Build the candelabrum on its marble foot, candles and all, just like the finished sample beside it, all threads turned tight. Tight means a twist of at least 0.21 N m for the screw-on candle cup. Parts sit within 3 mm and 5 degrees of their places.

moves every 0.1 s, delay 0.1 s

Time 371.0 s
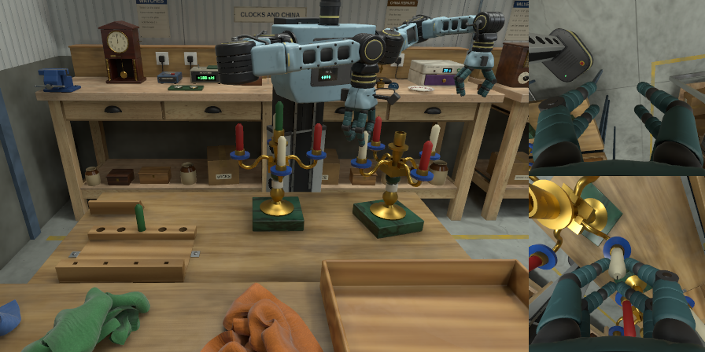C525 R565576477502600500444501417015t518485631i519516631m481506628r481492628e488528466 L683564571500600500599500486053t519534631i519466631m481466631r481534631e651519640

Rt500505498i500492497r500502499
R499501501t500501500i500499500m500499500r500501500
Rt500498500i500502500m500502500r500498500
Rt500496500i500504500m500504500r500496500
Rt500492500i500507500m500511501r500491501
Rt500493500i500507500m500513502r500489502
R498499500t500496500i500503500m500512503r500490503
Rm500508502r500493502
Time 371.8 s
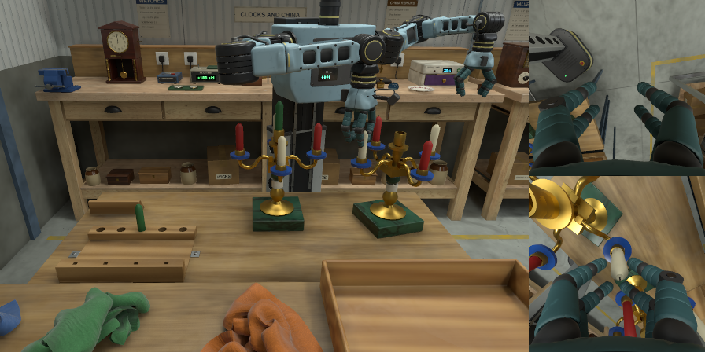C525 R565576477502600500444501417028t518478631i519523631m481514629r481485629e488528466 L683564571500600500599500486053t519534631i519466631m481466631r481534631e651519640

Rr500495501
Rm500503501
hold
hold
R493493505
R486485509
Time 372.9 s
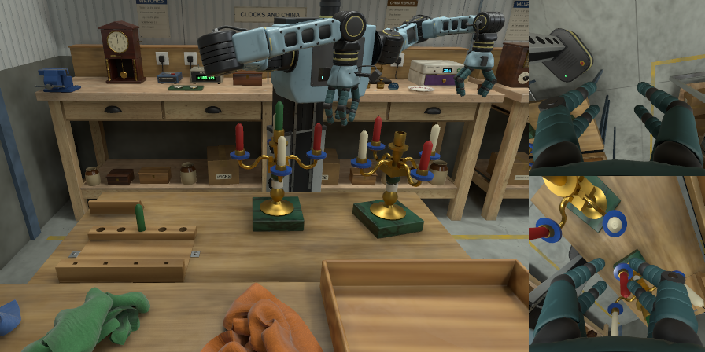C525 R552561483503600499444501417030t518477631i519524631m481523631r481477631e479523469 L683564571500600500599500486053t519534631i519466631m481466631r481534631e651519640

R441463485t500499500i500501500m500501500r500499500
R442478468
R443492455
R444506447m500501500
R445517444500500502500
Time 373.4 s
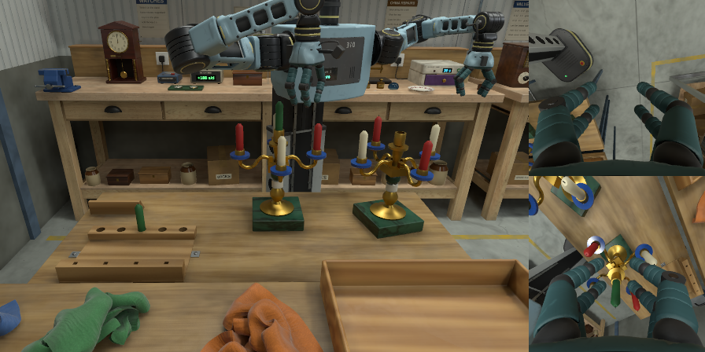C525 R527550472503600500444502417032t518476631i519524631m481524631r481476631e457523483 L683564571500600500599500486053t519534631i519466631m481466631r481534631e651519639

R444525446
R442531451
R438534461
R433536471
R429536484e477505541
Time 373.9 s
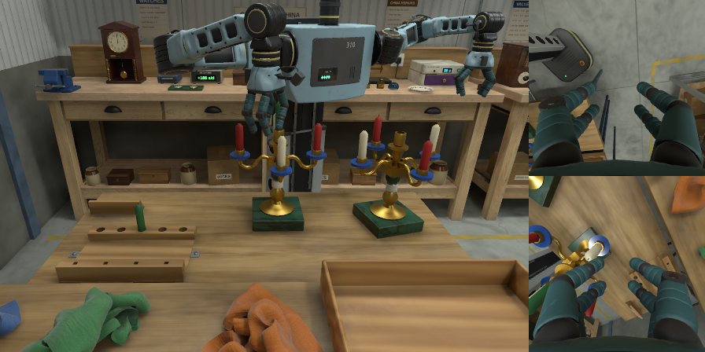C525 R503562451502600501444502417032t518476631i519525631m481524631r481476631e446527496 L683564570500600500599500486053t519534631i519466631m481466631r481534631e651519639

R426535495e478505545
R425534505
R425533512
R426534517500500502500
R427533520e492500545
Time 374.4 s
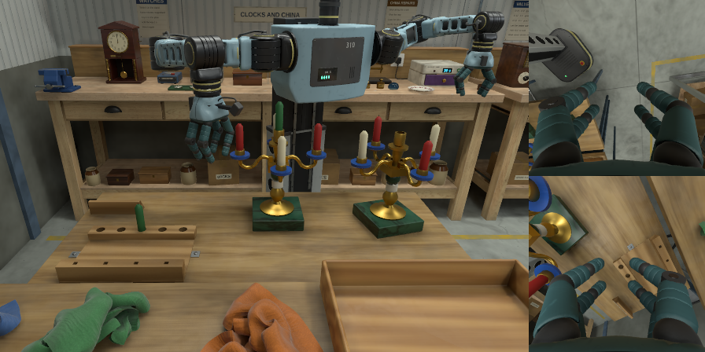C525 R468579450502600500444501417032t518476631i519525631m481524631r481476631e436529520 L682564571500600500599500486053t519534631i519466631m481466631r481534631e651519639

R429534522e495501542
R430535523e497503537
R431537523
R433540522
R438543518
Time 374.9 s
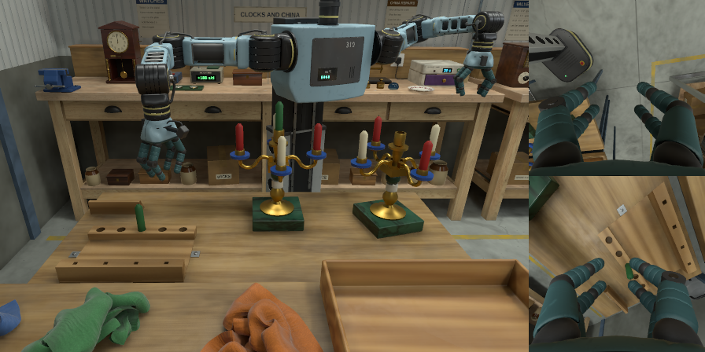C525 R440593459501600500444501417032t518476631i519525631m481524631r481476631e435529533 L682564571500600500599500486053t519534631i519466631m481466631r481534631e651519639

R444544514
R457538509e500507496
R471529504e500508494
R485517501
hold
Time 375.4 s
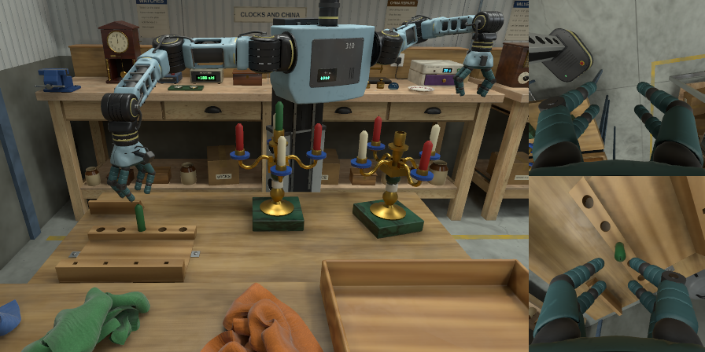C525 R420609463501600500444501417032t518476631i519525631m481524631r481476631e435531535 L682564571500600500599500486053t519534631i519466631m481466631r481534631e651520639

hold
hold
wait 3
R501500500
R502500500
hold
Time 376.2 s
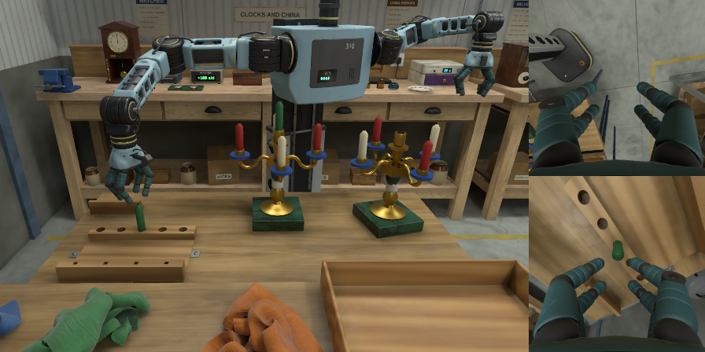C525 R419610463500600500444500417032t518476631i519525631m481524631r481476631e435532534 L682564571500600500599500486053t519534631i519466631m481466631r481534631e651520639

R501500500
hold
hold
R500507500
R500516500500499500500
R500525500
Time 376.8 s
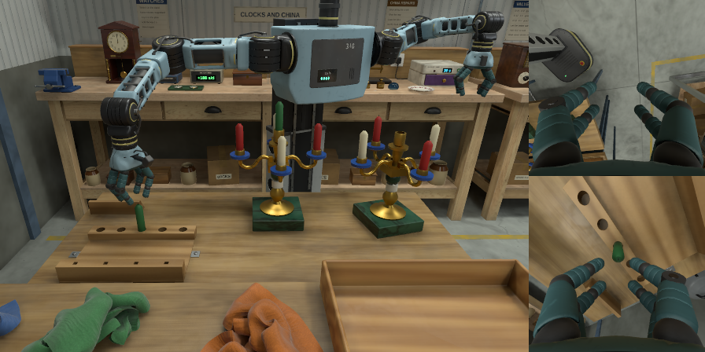C525 R419612463500600500444500417032t518476631i519525631m481524631r481476631e435532534 L682564571500600500599500486053t519534631i519466631m481466631r481534631e651520639

R500528499
R500525500
R500518500
R500510501
hold
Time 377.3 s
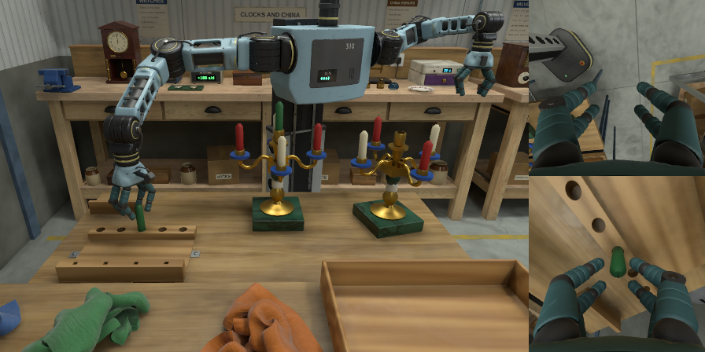C525 R419622463500600500445501417032t518476631i519525631m481524631r481476631e435533530 L682564571500600500599500486053t519534631i519466631m481466631r481534631e651520639

hold
Rt500505500i500494500m500495500r500505500
Ri500490500r500510500
Rt500505500i500495500m500495500r500506500
Rt500505500i500495500m500495500r500504500
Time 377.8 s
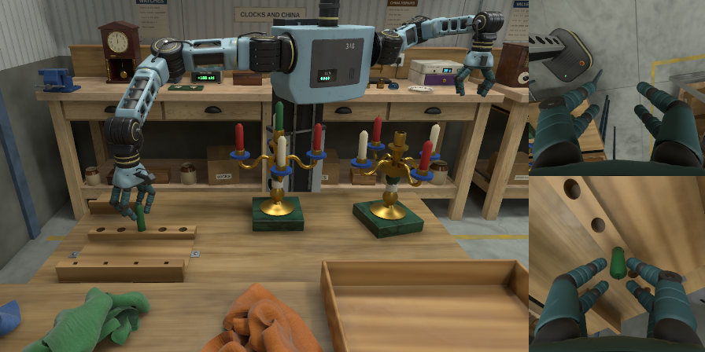C525 R419623463500600500445500417022t518480631i519519631m481520631r481482631e435533529 L682564571500600500599500486053t519534631i519466631m481466631r481534631e651520639

Rt500505500i500496500m500495500r500503500
Rt500503499i500494498m500495498r500504499
Rt500513494i500478490m500479491r500521491
Rt500523488i500464478m500467480r500533480
Rt500524487i500464477m500469480r500531479
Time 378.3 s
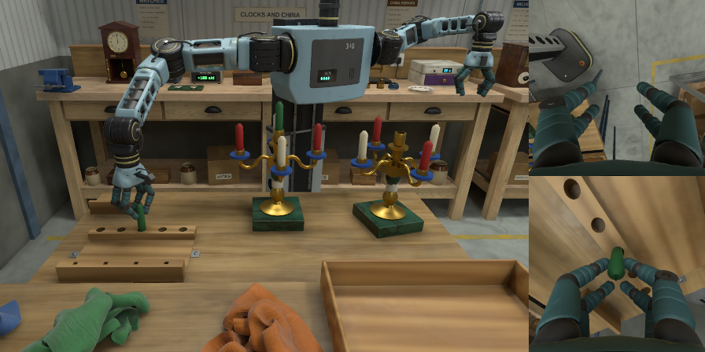C525 R419623463500600500445500417014t518485630i519515631m481506627r481495627e435533529 L682564571500600500599500486053t519534631i519466631m481466631r481534631e651520639

Rt500523489i500465479m500477485r500524485
Rt500521490i500466480m500478487r500522487
R501499500m500479487r500521487
Rt500520490i500467481
Rt500519491i500468482m500480488r500519488
Rt500518492i500470483m500481489r500518489
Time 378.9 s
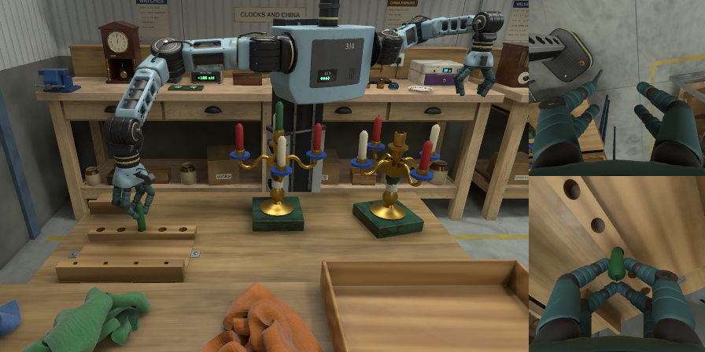C525 R419623463500600500445500417013t518485630i519515631m481506627r481496627e435533529 L682564571500600500599500486053t519534631i519466631m481466631r481534631e651520639

R500494501m500482489e500503504
R500487501i500470484
R500480500
R501476501
R502466499t500517493i500471485m500483490r500517490
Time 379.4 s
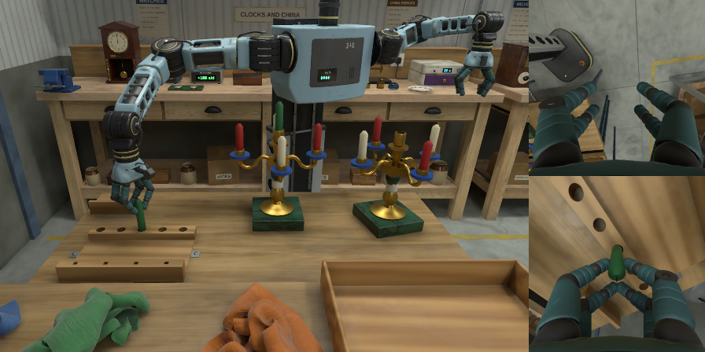C525 R419618463500600500445500417013t518485630i519515631m481506627r481496627e435533531 L682564571500600500599500486053t519534631i519466631m481466631r481534631e651519639

R503455498
R509442495e500492511
R516433491499500500500e500492508 Le500499500
R526432485i500472486m500484491r500516491e500494499
R536436480499500501500t500517493i500473486e500493490 Le500498499
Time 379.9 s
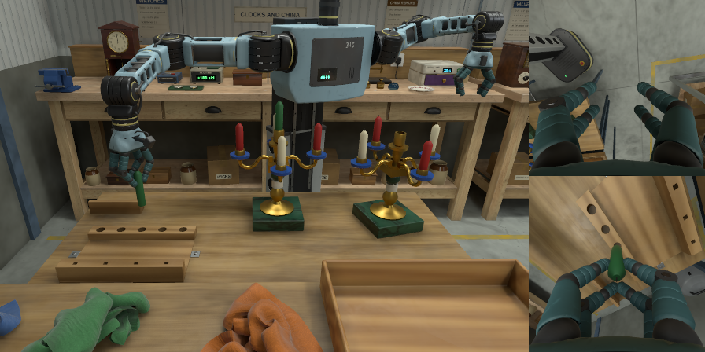C525 R423595461500600499445499417013t518485630i519515631m481506627r481495627e435530536 L682564571500600500599500486053t519534631i519466631m481466631r481534631e651519639

R548445476t500516493r500515491e500495481
R558455473499500501500m500485492e501496473
R565465473e501499470
R570473474498500500500e503500465 Le500502501
R573478477498500500500e505500463
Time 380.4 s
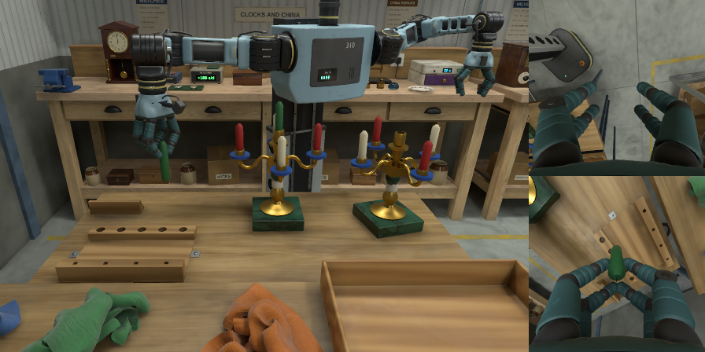C525 R445574450498600497445497417013t518485630i519515631m481506627r481495627e435528528 L682564571500600500599500486053t519534631i519466631m481466631r481534631e651519639

R575482481498500501500e508501459
R577483487498500501500
R577484491498500501500
R577482498497500500500
R576479504497500500500
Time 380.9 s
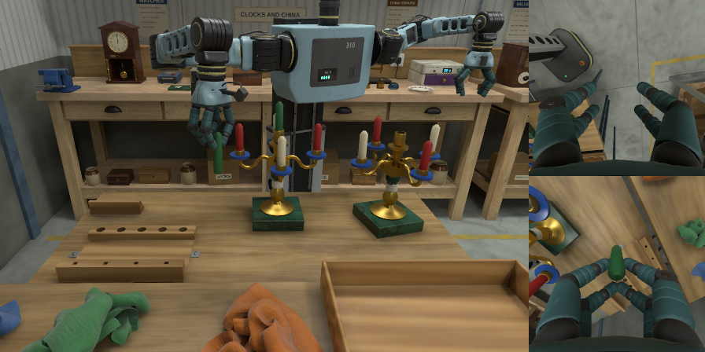C525 R478566443496600494445493417013t518485630i519515631m481506627r481495627e439528510 L682564570500600500599500486053t519534631i519466631m481466631r481534631e651519639

R575476511497500500500t500515494i500474487r500514492
R573473517
R570471523498500500500
R568469527498500501500m500486492e536491457
R565468531498499501500
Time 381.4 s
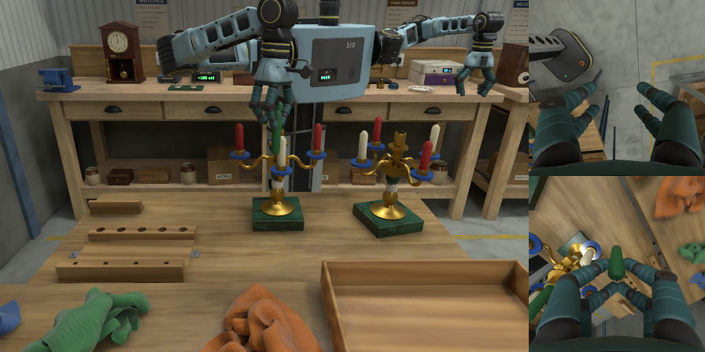C525 R511555449494599490445489417013t518485630i519515631m481506627r481495627e449527491 L683564570500600500599500486053t519534631i519466631m481466631r481534631e651519639

R564468534498499501500e546480461
R563470537e550474466
R563471539499500500500e552465473
R563474541499500500500e553455482
R563477543498500501500e553444493
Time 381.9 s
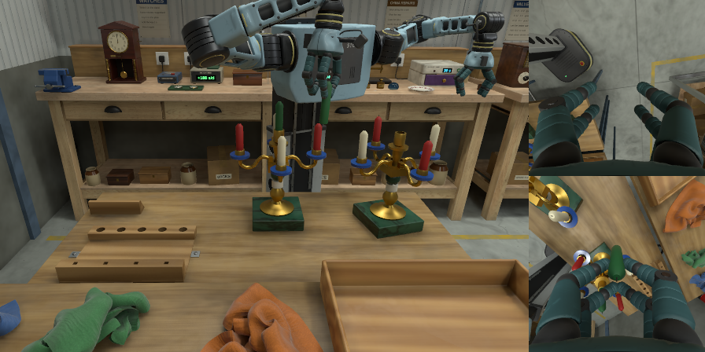C525 R539542464493599487446485417013t518485630i519515631m481506627r481495627e470518474 L683564570500600500599500486053t519534631i519466631m481466631r481534631e651519639

R563483544e555439503
R564489544499500500500e558444510
R564501541499501500500e562459510
R564513538
R559528530499500499500
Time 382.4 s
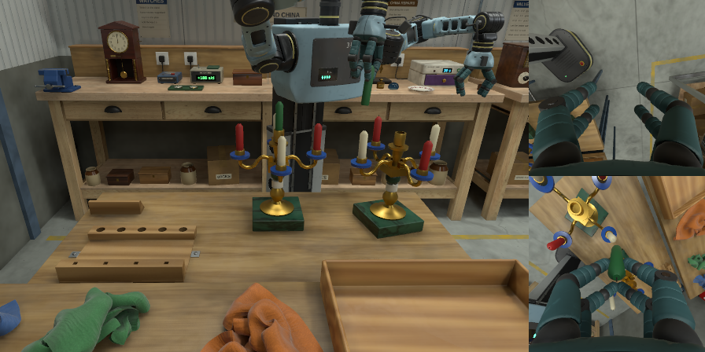C525 R567537483490598484446482418013t518485630i519515631m481506627r481495627e496495475 L683564571500600500599500486053t519534631i519466631m481466631r481534631e651519640

R551537522
R537537514
R524530508
R511518503
R504508501
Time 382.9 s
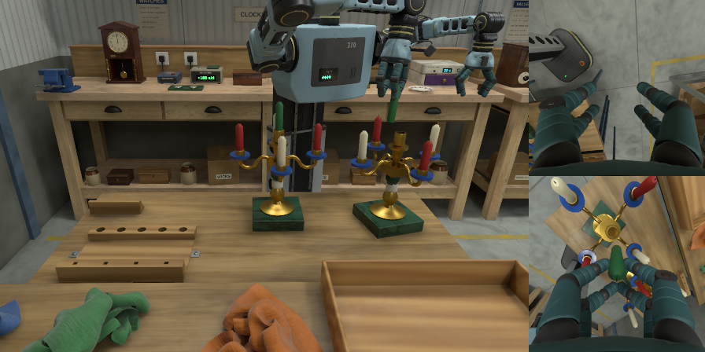C525 R586551491490598484446481418013t518485630i519515631m481506627r481495627e518495476 L683564571500600500599500486053t519534631i519466631m481466631r481534631e651519640

hold
hold
R499500500
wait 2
R497499500
hold
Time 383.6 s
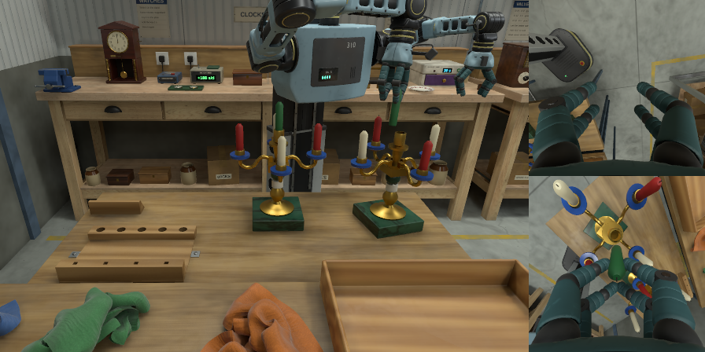C525 R586552491491598484446482418013t518485630i519515631m481506627r481495627e519496475 L683564571500600500599500486053t519534631i519466631m481466631r481534631e651519640

hold
hold
hold
R504501497501500501500
R510503493501501502500
R514505489502501502500
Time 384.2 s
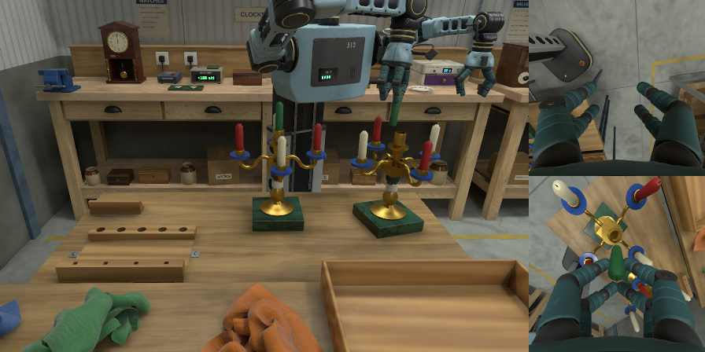C525 R588552490490598485446482418013t518485630i519515631m481506627r481495627e520496476 L683564571500600500599500486053t519534631i519466631m481466631r481534631e651519640

R515505489501501502500
R510505493
R504505497
R499504500
R498503501
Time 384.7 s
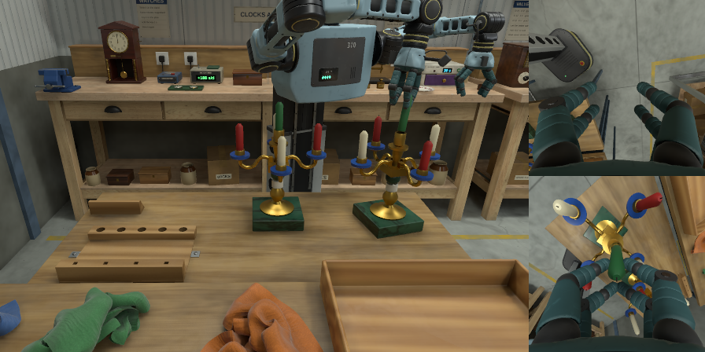C525 R592554487488598486445481418013t518485630i519515631m481506627r481495627e525498476 L683564571500600500599500486053t519534631i519466631m481466631r481534631e651519640

R499502502501500499500
hold
R498501500503500498500
R497501498504500497500
R495502496507500495500
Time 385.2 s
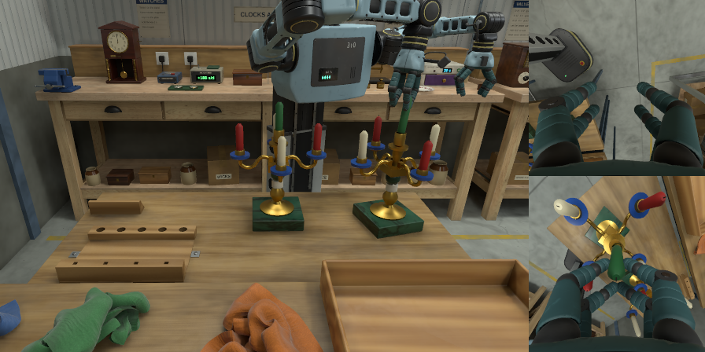C525 R592555487489599488445484418013t518485630i519515631m481506627r481495627e524499475 L683564571500600500599500486053t519534631i519466631m481466631r481534631e651519640

R494503495508500495500e485506493
R495503496506500496500
R497501498
R499500500501500499500
R499499501
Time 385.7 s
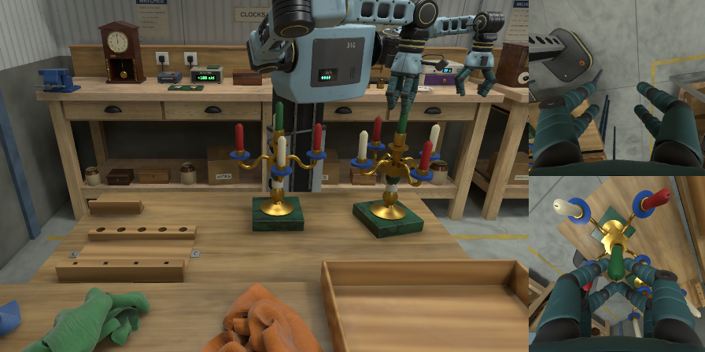C525 R591557485494600496444494417013t518485630i519515631m481506627r481495627e519501473 L683564570500600500599500486053t519534631i519466631m481466631r481534631e651519640

hold
hold
hold
R497501499502500499500
R497502498503500498500
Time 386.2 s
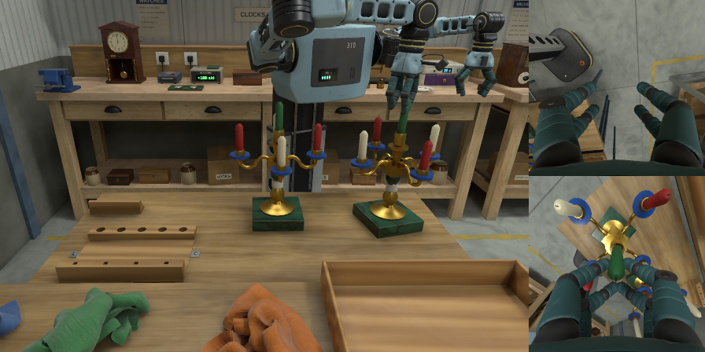C525 R591557485495600497444494417013t518485630i519515631m481506627r481495627e519501473 L683564571500600500599500486053t519534631i519466631m481466631r481534631e651519640

R496505497504500497500
R497506498
R497508499
R498508500
R499506501
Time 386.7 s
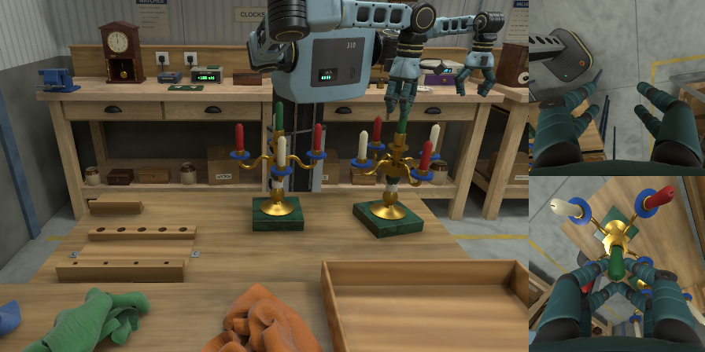C525 R590560484497600500444499417013t518485630i519515631m481506627r481495627e516504471 L683564571500600500599500486053t519534631i519466631m481466631r481534631e651519640

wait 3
Rt500511496i500480491m500490495r500510495
Rt500504499i500493498m500496499r500503499
Rt500499500i500501500m500501500r500499500
Rt500497500i500503500m500503500r500497500
Rt500495500i500505500m500505500r500495500
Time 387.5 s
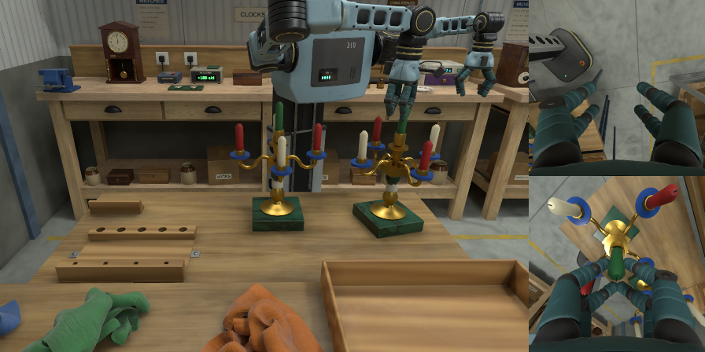C525 R591560485497600500444499417016t518484631i519516631m481507628r481494628e517504471 L683564571500600500599500486053t519534631i519466631m481466631r481534631e651519640

Rt500493500i500507500m500511502r500488502
Rt500495501m500512503r500487503
Ri500503500r500489503
Rm500507502r500493502
Rr500496501
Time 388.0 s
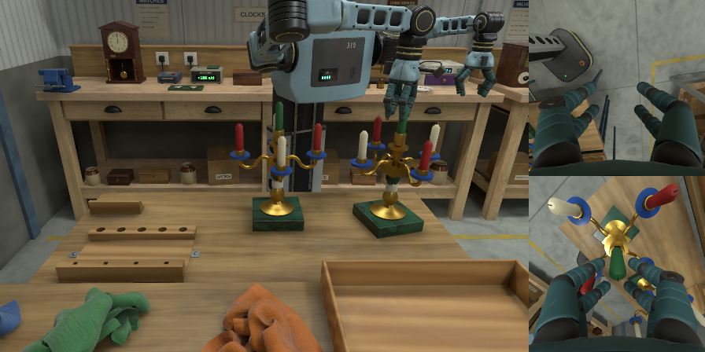C525 R591560485497600500444499417030t518477631i519523631m481519630r481482630e517504471 L683564571500600500599500486053t519534631i519466631m481466631r481534631e651519640

hold
Rr500498500
Rm500501500
hold
R497499501
R493493504
R487487507t500495500i500506500m500506500r500494500
R479483507t500486500i500515500m500515500r500485500
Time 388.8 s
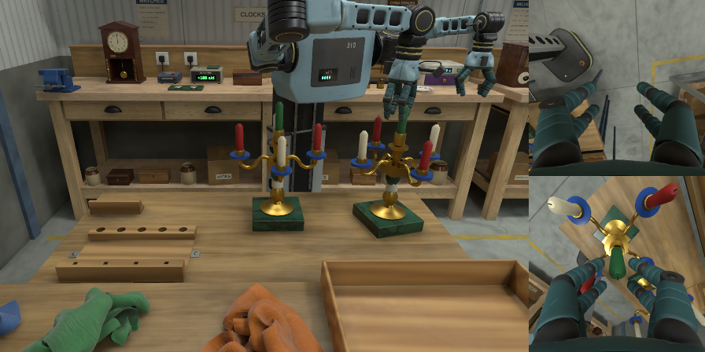C525 R590560485497600500444499417030t518476631i519523631m481523631r481477631e516504471 L683564571500600500599500486053t519534631i519466631m481466631r481534631e651519640

R472483503500500499500
R460483494
R450483485500500499500
R444486478500500499500e442504501
R445491475500500499500e444507504
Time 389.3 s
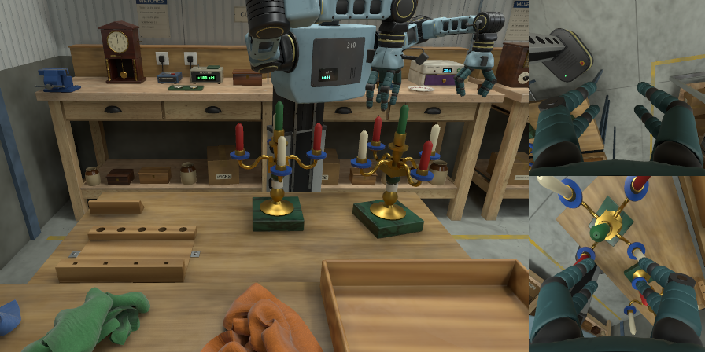C525 R577552484499600500444499417058t518463631i519537631m481537631r481463631e502502470 L683564571500600500599500486053t519534631i519466631m481466631r481534631e651519640

R455496479
R468499485
R483500492
R492500496
hold
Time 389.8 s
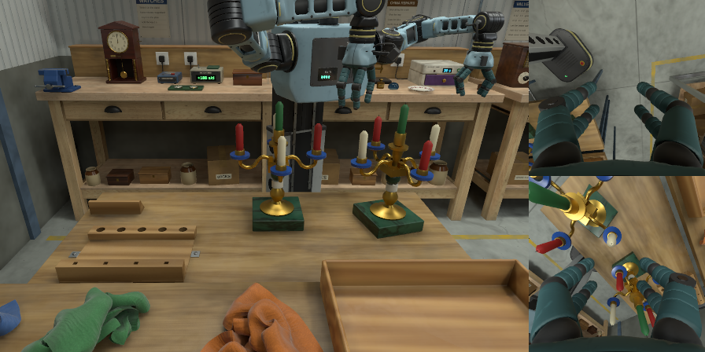C525 R559550476500600500444500417059t518463631i519538631m481538631r481462631e484505472 L683564571500600500599500486053t519534631i519466631m481466631r481534631e651519640

R498499500500500500500
hold
R499500501
R499500501
hold
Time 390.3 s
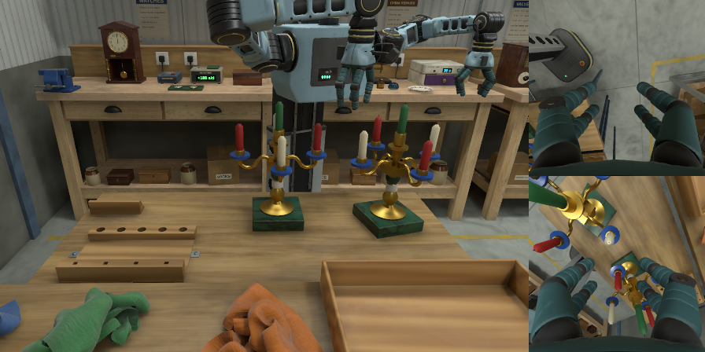C525 R559550475500600500444500417059t518463631i519538631m481538631r481462631e483506472 L683564571500600500599500486053t519534631i519466631m481466631r481534631e651519640

hold
hold
hold
hold
hold
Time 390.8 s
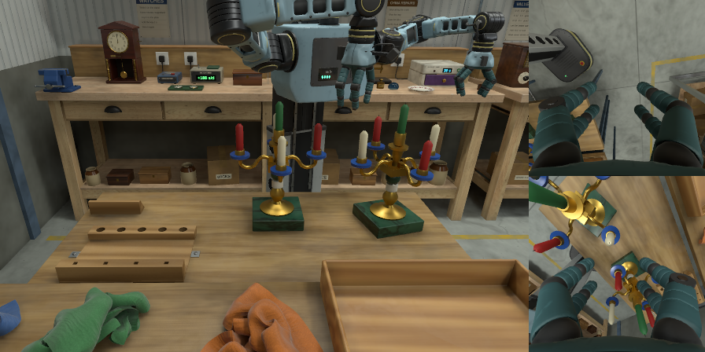C525 R559550475500600500444500417059t518463631i519538631m481538631r481462631e483506472 L683564571500600500599500486053t519534631i519466631m481466631r481534631e651519640

hold
hold
hold
hold
hold
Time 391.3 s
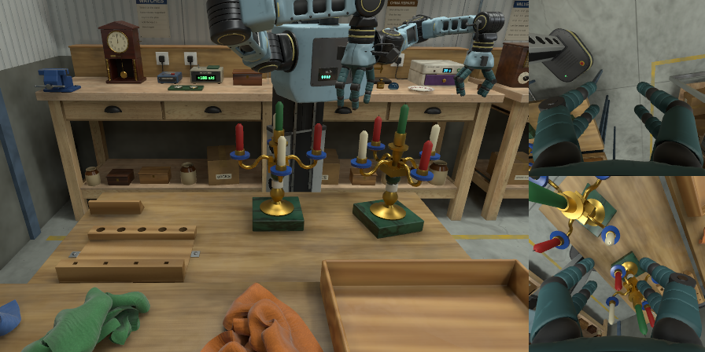C525 R559550475500600500444500417059t518463631i519538631m481538631r481462631e483505472 L683564571500600500599500486053t519534631i519466631m481466631r481534631e651519640

done
